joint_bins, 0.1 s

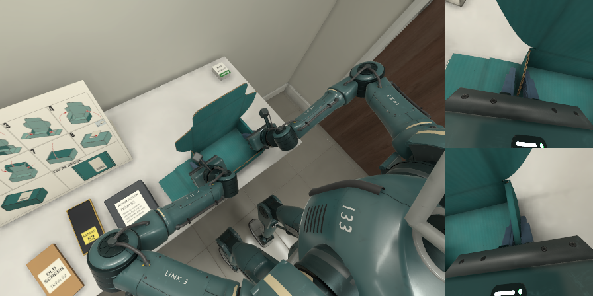R joints 75 35 -112 120 26 -75 100, 431 -106 26, 58 2 -82, 5 -100 1, 10. L joints 72 37 -112 120 15 -78 106, 445 125 27, 68 2 -73, 3 -100 0, 16. Torso joints 423. Base. Camera 239 273 750, 25 -33 -91, -59 -80 13

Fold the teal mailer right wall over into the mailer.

129 129 127 128 128 130 128 0 137 134 135 134 153 133 118 58 128 128 128 128
